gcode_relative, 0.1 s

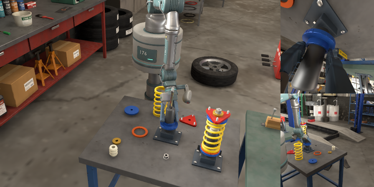R 535 374 114, 51 45 -74, -67 74 -1, 61. Base. Camera 1631 727 972, -76 -39 -53, -48 88 3

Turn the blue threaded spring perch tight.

G91 G1 X3.8 Y0.5 Z0.8 A0.4 B-0.1 C-7.7 S52.0
